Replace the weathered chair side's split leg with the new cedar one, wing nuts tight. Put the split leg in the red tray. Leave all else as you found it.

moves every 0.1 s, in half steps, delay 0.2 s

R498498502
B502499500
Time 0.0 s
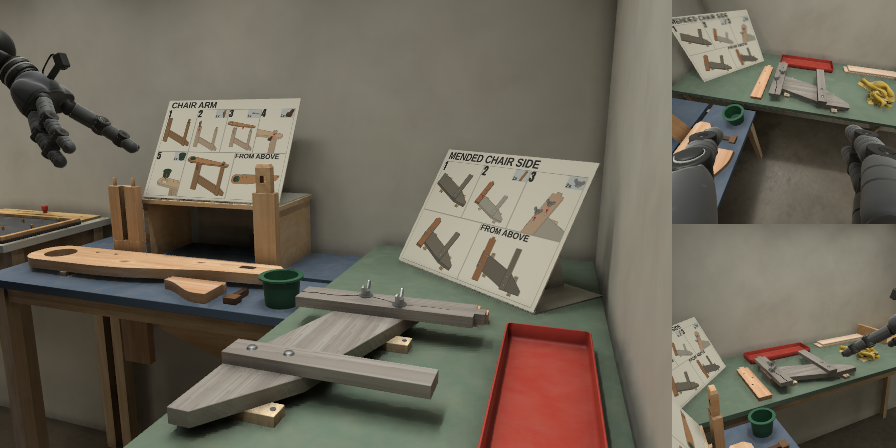C512 R395515501573565480474499404152t500408677i515590678m485590678e315412423

B506497500
B512495500
B518493501
B525490501
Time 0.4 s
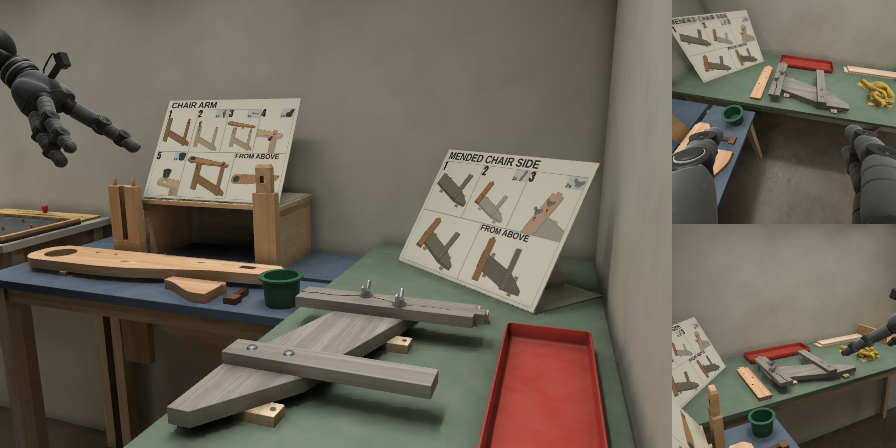C512 R395515500573565480474499404152t500408677i515590678m485590678e316412422

B531487501
R500498502 B535485501
B540483501
B545481501
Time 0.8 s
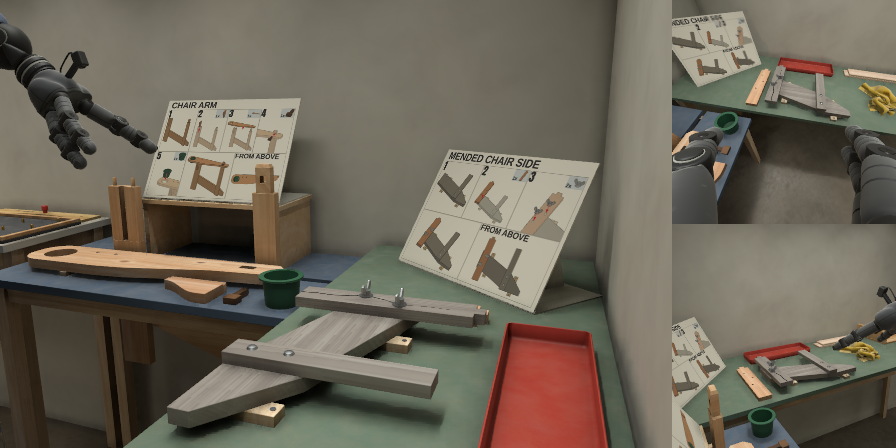C512 R406515494573566480474499403152t500408677i515590678m485590678e326413416

B549480502
B553478502
B555476502
B557476502
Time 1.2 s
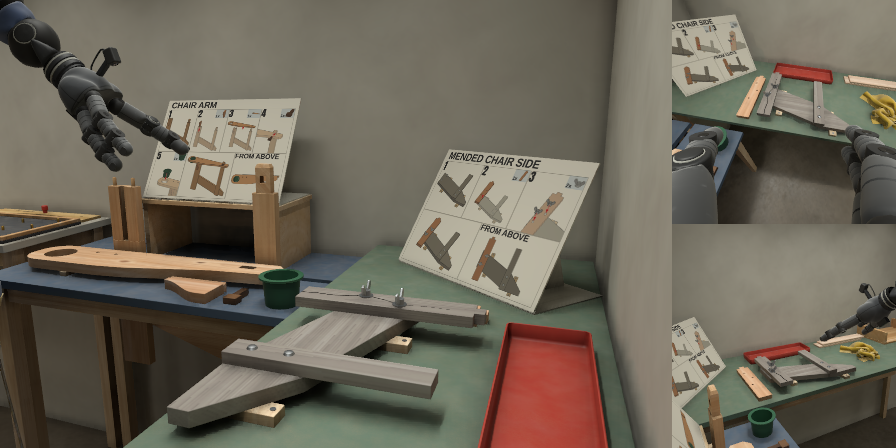C512 R423515483573566480474499403152t500408677i515590678m485590678e344413405

B560475502
B560475502
B561475502
B560475502
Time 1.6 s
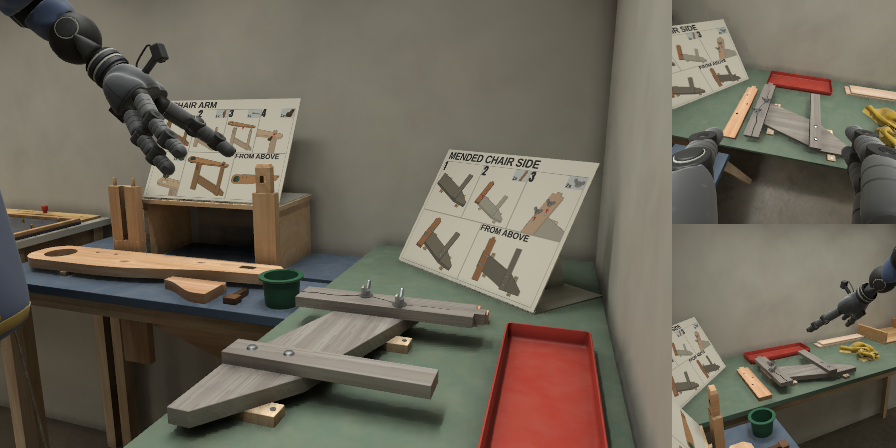C512 R449515468573566481475499403152t500408677i515590678m485590678e367412391

B560475502
B557476502
B555476501
B552478501
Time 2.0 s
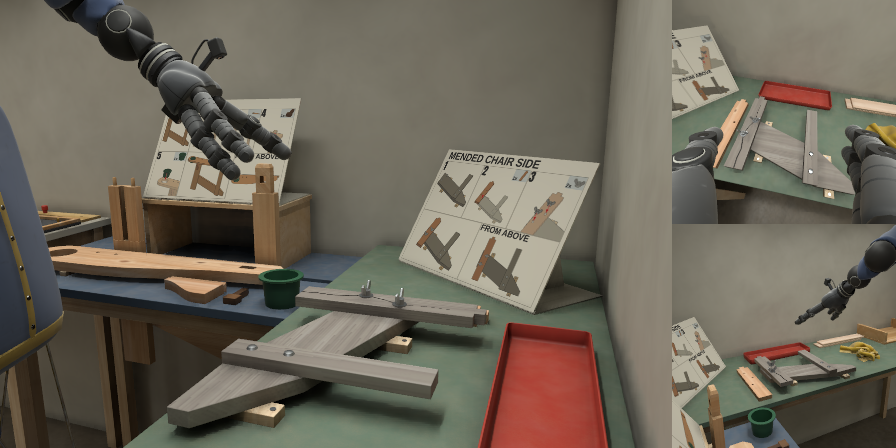C512 R474515453573566481476499403152t500408677i515590678m485590678e392412376

B549480502
B545481502
B540483501
B535485501
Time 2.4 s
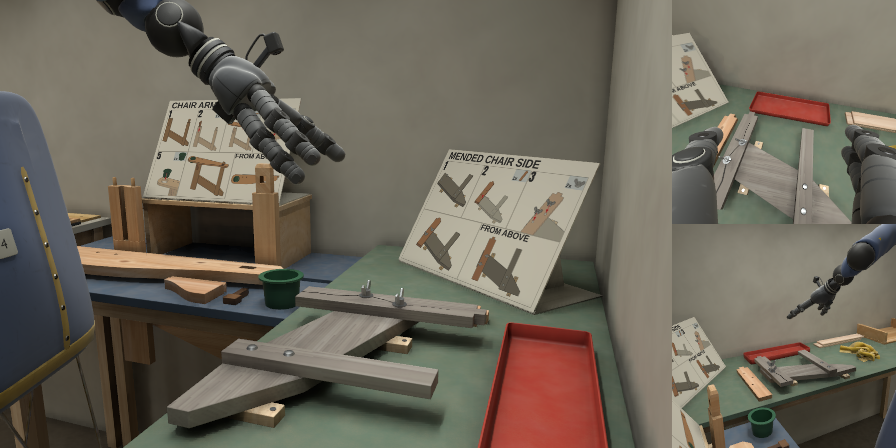C512 R495515441573566482476499403152t500408677i515590678m485590678e414412363

B530487501
B524490501
B518493501
B512495500
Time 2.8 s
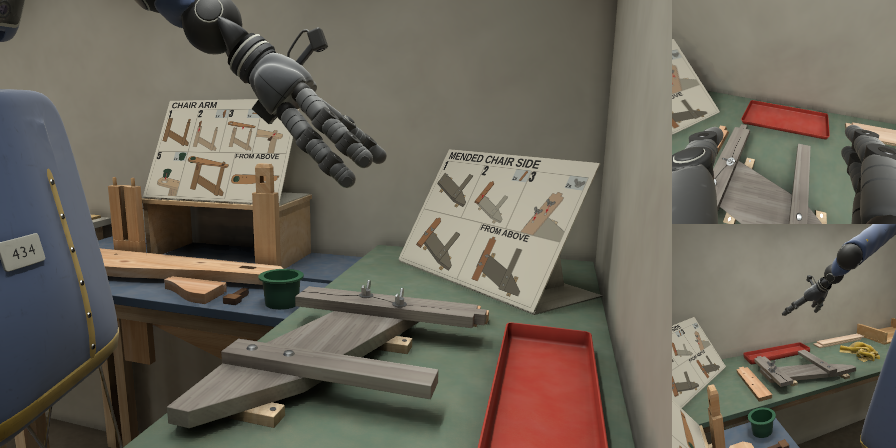C512 R508515433573566482476499403152t500408677i515590678m485590678e429412354

hold
hold
hold
hold
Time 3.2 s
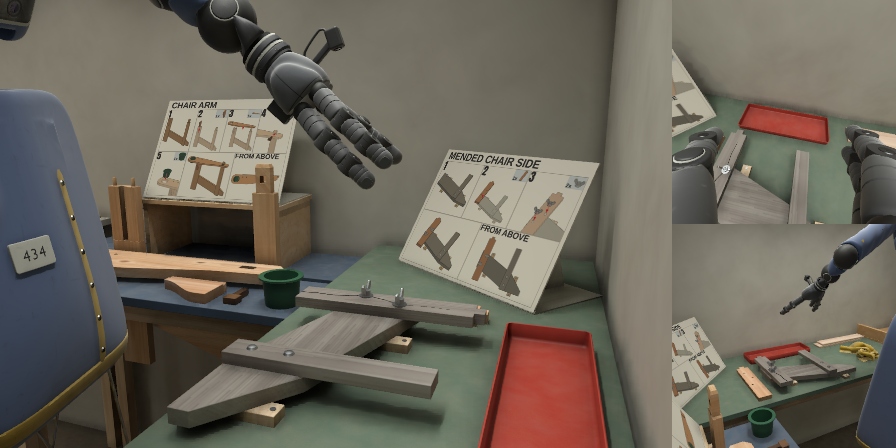C512 R512515431573566482476499403152t500408677i515590678m485590678e434412351

hold
R501504540519516506500t500506500i500494500m500494500e482476536
R501506579539534515500t500512500i500488500m500488500e469456575
R499504597542540517500t500511500i500489500m500489500e496474572
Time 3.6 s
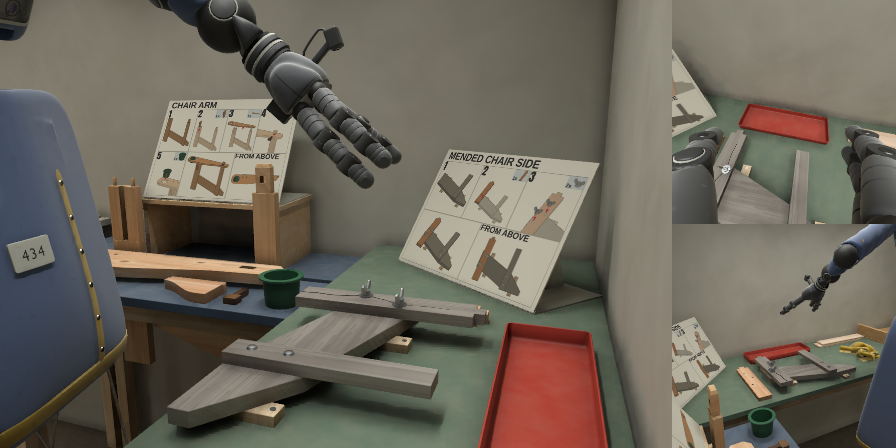C512 R512516431572567482475501403152t500409677i515590678m485590678e434412351

R501506593542542517500t500509499i500490499m500490499e531504544
R505510581542544519500t500507499i500489499m500489499e551520530
R506510573540544519500t500506500i500489500m500489500e554524524
R504510571536546520500t500506500i500488500m500488500e556528525
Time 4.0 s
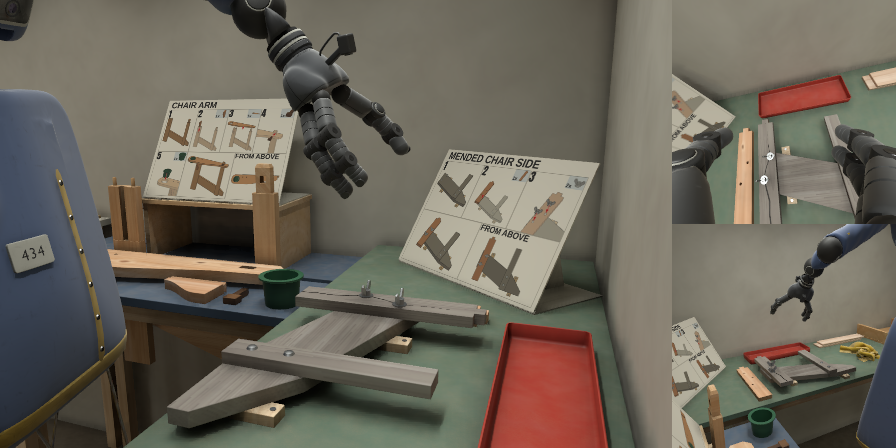C512 R512518452558580484444525421130t500423677i515575678m485575678e433407367

R500510566534548520500t500507500i500488500m500488500e556532521
R501512559532550520500t500508500i500488500m500488500e537520525
R502512549528550521500t500508500i500488500m500488500e523512525
R501512542526552521500t500509500i500488500m500488500e534522518
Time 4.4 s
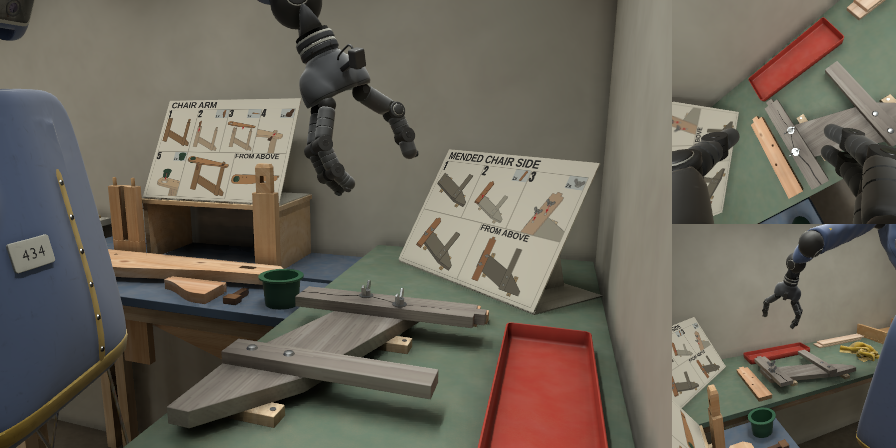C512 R512521466539591490416531455106t500431677i515560678m485560678e445412374

R502512536523554523500t500509500i500488500m500488500e549536508
R504514533519552524500t500510500i500488500m500488500
R504514533517554524500t500510500i500488500m500488500e553542508
R502514532513554524500t500510500i500488500m500488500e532524520
